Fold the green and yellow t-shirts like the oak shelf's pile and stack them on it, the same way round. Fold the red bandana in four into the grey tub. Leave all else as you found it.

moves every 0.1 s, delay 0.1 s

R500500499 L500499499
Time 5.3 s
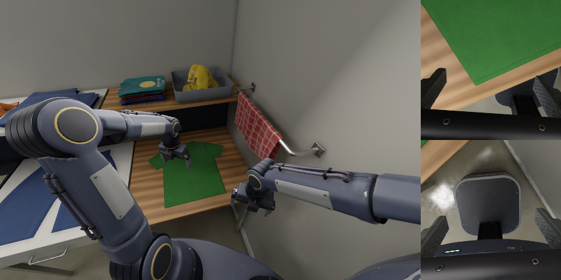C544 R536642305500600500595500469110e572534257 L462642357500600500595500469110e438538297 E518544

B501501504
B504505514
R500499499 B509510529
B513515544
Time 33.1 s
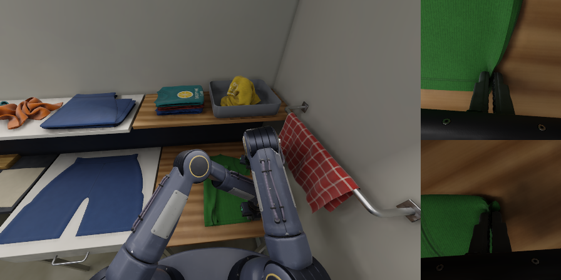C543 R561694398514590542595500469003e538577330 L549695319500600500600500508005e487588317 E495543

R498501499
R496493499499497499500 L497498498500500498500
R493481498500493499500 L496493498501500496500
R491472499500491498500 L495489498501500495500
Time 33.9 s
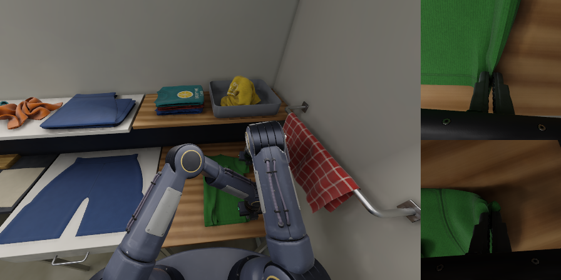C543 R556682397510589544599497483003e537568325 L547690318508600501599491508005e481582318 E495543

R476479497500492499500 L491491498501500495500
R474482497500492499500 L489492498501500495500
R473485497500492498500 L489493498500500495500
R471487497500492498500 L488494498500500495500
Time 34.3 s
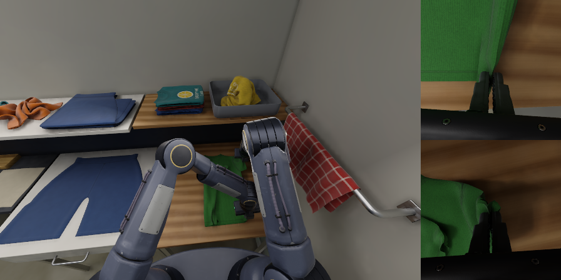C543 R547674396507589545600495494003e533562320 L543686318515599502598485508005e475577318 E495543

R471489497500493499500 L488494498500500495500
R470490496500493499500 L488495498501500496500
R470493496500493499500 L488496498501500496500e484496502
R469496496500492499500 L488497498500500495500e483497502
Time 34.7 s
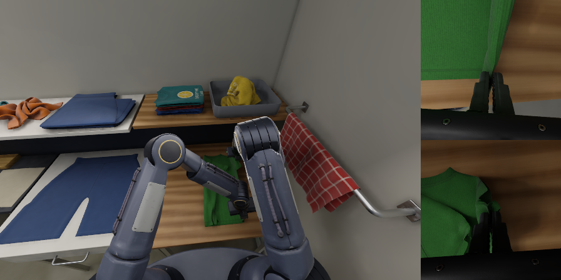C543 R537670396505589545600493503003e527559316 L539684317522598502597478508005e469573318 E495543

R470499497501492499500 L488499498500500495500e485497501
R470501497501493498500 L489500499501500496500
R470502497500493498500 L489501498501500496500
R470503497500492499500 L488501499500500495500
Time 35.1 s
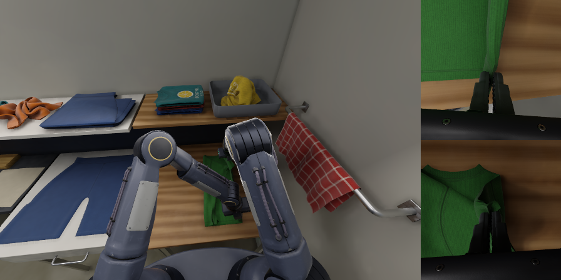C543 R523668394501589546598491515003e521559313 L534683317528596502596471507005e463571318 E495543

R471505497500492499500 L488501498500501495500
R471508496500492499500 L489503498501500495500
R471511496500492498500 L489504498501500495500
R473515497500491498500 L490506499501500495500e499496498
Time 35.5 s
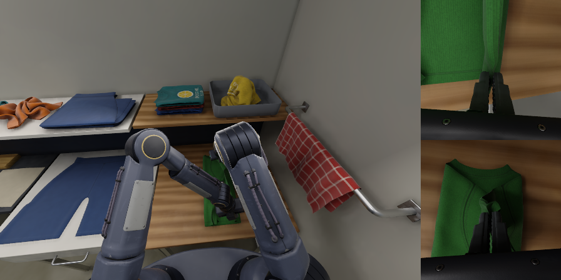C543 R513670394498589545596489525003e516562312 L530684317534594503594466507005e459569317 E495543

R476518497500491499500 L490507499500500495500e500499499
R481521497500491499500 L492509498500500495500e494506505
R485523498501491499500 L493510497500500495500e483516512
R488526498501490498500 L495512497500500494500e471529519
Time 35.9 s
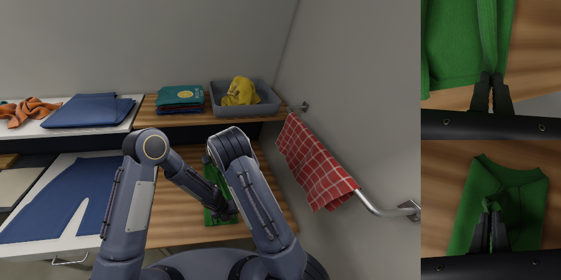C543 R502677393495589545592487536003e512567315 L526687317541591503591459507005e459568317 E495543

R491528498500490498500 L497512499501500494500
R495521499500493499500 L498507500501500495500
R498508499 L500502500
hold
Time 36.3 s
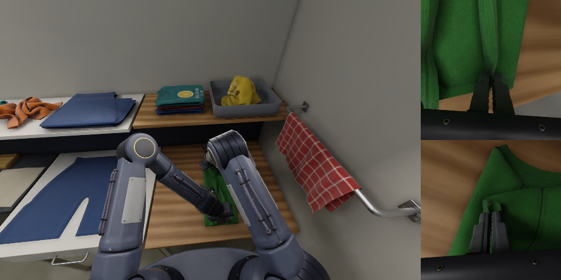C543 R497688392491589544586484548003e512574319 L524691316548588504587452507005e446580324 E495543

hold
hold
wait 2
R501500500
hold
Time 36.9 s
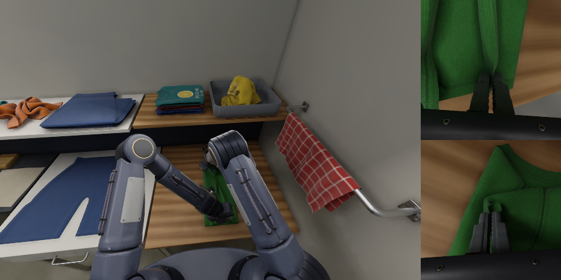C543 R497689392491589544586485549003e513574320 L524692316549587504587451507005e445581325 E495543

hold
hold
R507487500500503500500 L503497499500500499500
R513475500501505501500 L505493499500500498500
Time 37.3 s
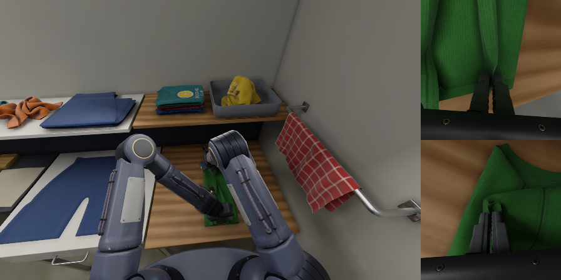C543 R497689392491589544586485549003e513574320 L524692316549587504587451507005e445581325 E495543

R516471500501506501500 L507491499501500497500
R518475500501507501500 L507491499
R519478501501507501500 L508493500500500498500
R521480501501507502500 L509494500500500497500
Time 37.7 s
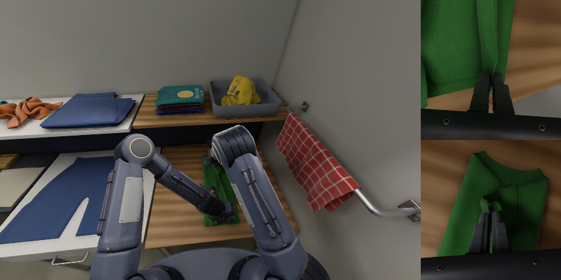C543 R505678393494588546590485540003e515567316 L527688316552585504585448506005e444581324 E495543

R522486501501507502500 L509496500
R523490501501507502500 L510497500500500498500
R525492501501507502500 L512498500500500498500
R528492502501507502500 L513498499501500497500
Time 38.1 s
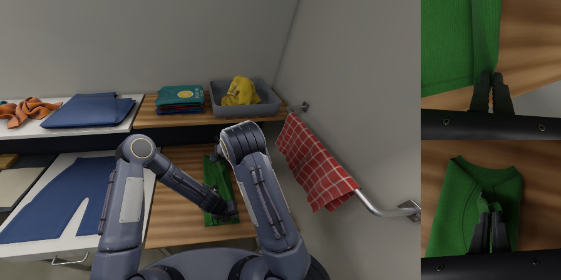C543 R514673394496588548594487531003e519562315 L531687317555584504583445506005e445581325 E495543

R529494501501507502500 L514498500
R529495501501507503500 L514499500500500498500
R530496501500507503500 L514499500500500498500e509503502
R529498502500507502500 L511499500500500498500e506505502
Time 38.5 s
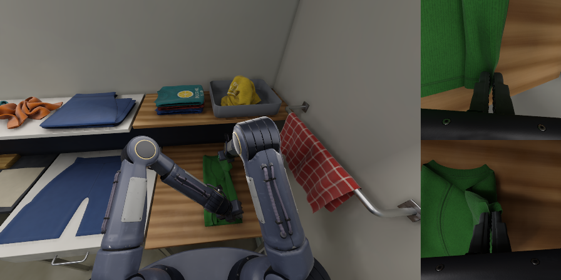C543 R526671394497587550597491521003e527559315 L536686317557582504582443506005e447585326 E495543

R530503502501507501500 L509500500e505505502
R529508502501507501500 L507502500500500499500e506505501
R521508501 L504502500
R510506500500501499500
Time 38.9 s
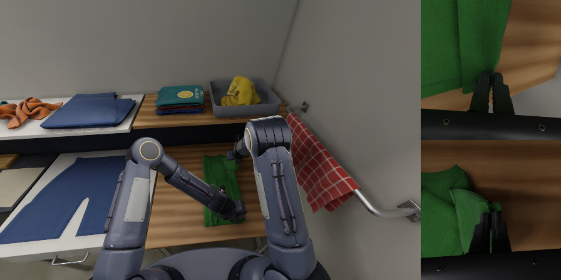C543 R538673395500587550599493512002e535559318 L540687317559581504581441506005e449587327 E495543

R493503498500496497500 L496499499
R479501497500492497500 L492498498
R468499497499489497500 L487497498
R465499496499489497500 L486497498
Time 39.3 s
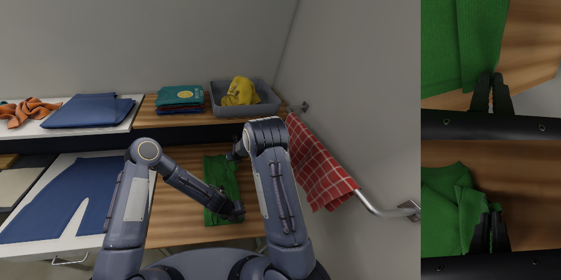C543 R534674395500587550598490519002e534561319 L538687317559581504581441506005e448587327 E495543

R464499496499489497500 L486498498
R469500496499490497500 L488499498
R475504497499492497500 L489501498
R479509498500494497500 L490503498
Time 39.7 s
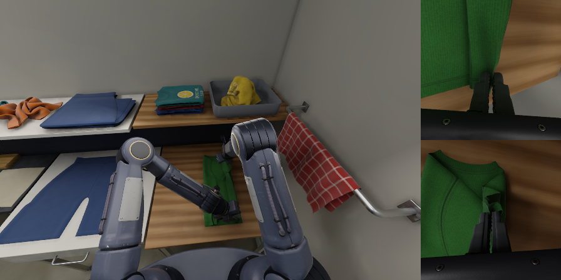C543 R520675394496588548593486534002e527561317 L533686317559581505581441506005e442587327 E495543

R481516498500494497500 L491505498
R482523497499494497500 L492507498
R484528498499495497500 L493509498e493510502
R486529498500495497500 L493510499e494511502
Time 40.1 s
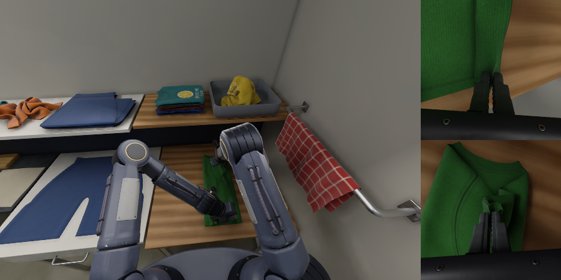C543 R512682393496588547589482541002e520566318 L529689317559581504580441506005e438590327 E495543

R491519498 L495507499e497507501
Le497503501
hold
hold
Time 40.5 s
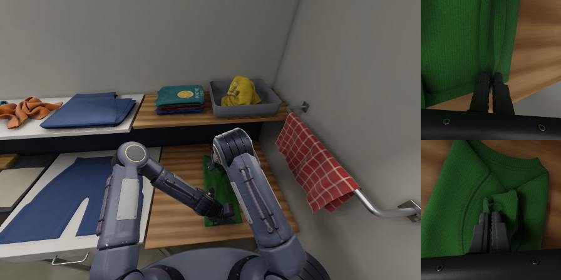C543 R509689393497588547587480544002e516573321 L528691316559581504580441506005e436593328 E495543

hold
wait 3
R497499494
R493499489
R492499488 L499500499
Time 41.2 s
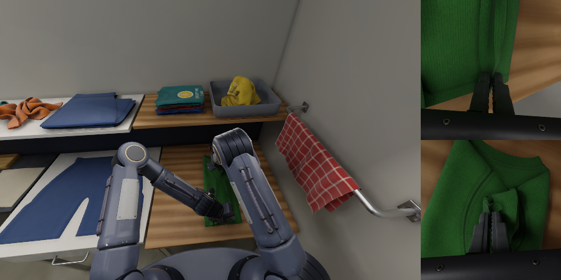C544 R509689392496588547588480544002e515572320 L528691316559581504581441506005e436593328 E495543

R493499490499500500510 L498500499500500500504
R494500493499500500505 L498499499
R496499496500500500510 L498498499500500500509
R497498498 L497497499
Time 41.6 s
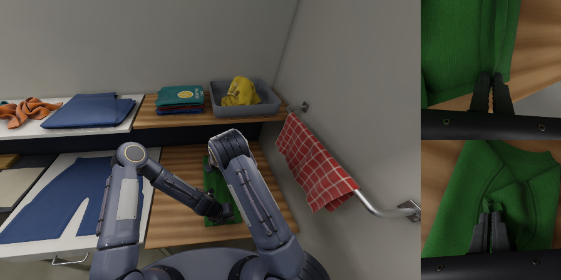C543 R506689389497589546588481544002e512571318 L527691316559581504581441506006e435593328 E495543

R497497499500500500514 L497497499501500500507
R496497499 L496496499
R496497498500500500505 L496496499500500500505
R494497497 L494495498
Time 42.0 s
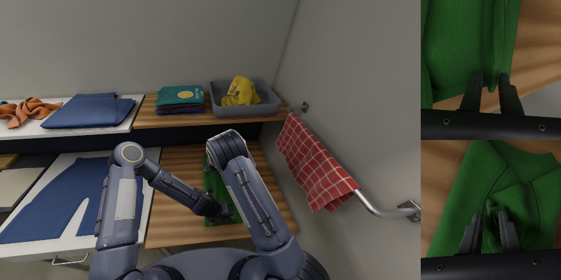C543 R504688388497589546588480544019e511571317 L526690316559581505581441506020e434592327 E495543

R491497497500500500504 L492496498500500500504
R487496497 L489496498
R485496497500500500503 L487495498500500500503
R490495498 L483493499502500501500e489487493
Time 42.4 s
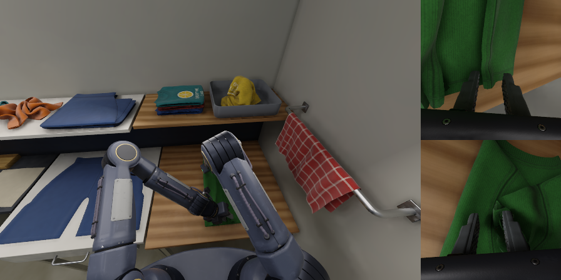C543 R500687387497589546588480544032e508571315 L522688316559581505580441506032e430590326 E495543

R496493499501500501500 L480490501505501502503
R502489500501499502500 L475485507508501503500
R504486501501499502505 L472482512509501504500
R507483502501500502500 L468479518509501505500
